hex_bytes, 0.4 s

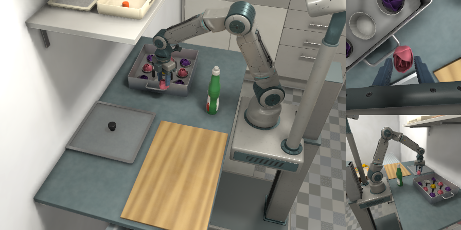R -45 1016 1251, -1 100 0, 70 0 -71, 40. Base. Camera 2118, 0 70 71, 100 0 0

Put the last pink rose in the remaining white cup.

A614417F3800800800A45800800800
